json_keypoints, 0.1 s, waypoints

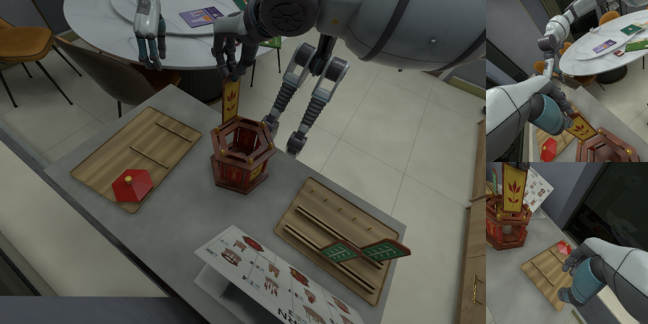R 565 -360 252, 0 0 -100, 91 41 0, 38, tips 22 29 153, 34 87 155, 9 88 155. L 587 -48 368, -1 -7 -100, 19 98 -7, 0, tips 22 -49 153, 33 -68 154, 9 -67 154. Base. Camera 970 216 704, -48 -24 -85, -57 81 9
{"right": {"points": [565.0, -360.0, 372.3, 538.4, -371.9, 252.3, 591.1, -348.0, 252.2], "thumb": [21.7, 28.9, 152.8], "index": [33.8, 86.8, 154.6], "middle": [9.1, 87.5, 154.6]}, "left": {"points": [588.9, -39.3, 488.0, 589.2, -38.0, 367.6, 585.5, -57.6, 369.0], "thumb": [21.5, -48.6, 152.6], "index": [32.9, -67.7, 154.0], "middle": [9.4, -67.2, 153.7]}, "base": [0.0, 0.0, 0.000]}

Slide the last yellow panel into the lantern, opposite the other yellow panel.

{"right": {"points": [565.1, -359.4, 372.4, 538.8, -371.1, 252.5, 590.8, -347.6, 252.4], "thumb": [21.7, 29.9, 153.3], "index": [33.2, 86.4, 154.1], "middle": [9.1, 87.7, 154.7]}, "left": {"points": [590.9, -44.0, 473.7, 591.3, -42.6, 353.3, 587.6, -62.3, 354.8], "thumb": [23.7, -70.7, 144.2], "index": [30.8, -56.5, 149.4], "middle": [7.9, -55.4, 147.7]}, "base": [0.7, 0.5, 0.000]}
